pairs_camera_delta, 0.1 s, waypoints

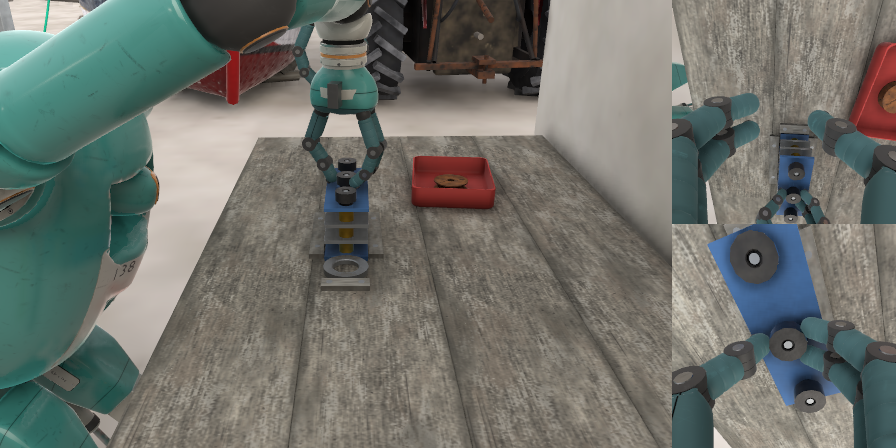R 11 -70 845, 1 91 42, 95 12 -29, 21, tips 0 -18 145, 12 20 147, -12 19 147. L -9 -242 997, 1 91 42, 100 0 -2, 36, tips 0 27 145, 12 -26 146, -12 -26 146. Base. Camera 385, -2 -91 -42

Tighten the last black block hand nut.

R: position x=-2 y=-22 z=-16 rotation rx=+0.1 ry=-4.6 rz=-2.3 grip=+13 thumb thumb_x=+0 thumb_y=-8 thumb_z=+0 index index_x=+0 index_y=+7 index_z=+0 middle middle_x=+0 middle_y=+6 middle_z=+0 | L: position x=+0 y=+0 z=-1 rotation rx=-0.2 ry=+0.9 rz=+0.2 grip=-1 thumb thumb_x=+0 thumb_y=+0 thumb_z=+0 index index_x=+0 index_y=+0 index_z=+0 middle middle_x=+0 middle_y=-1 middle_z=+0 | base forward=+0 left=+0 turn_left=+0.0
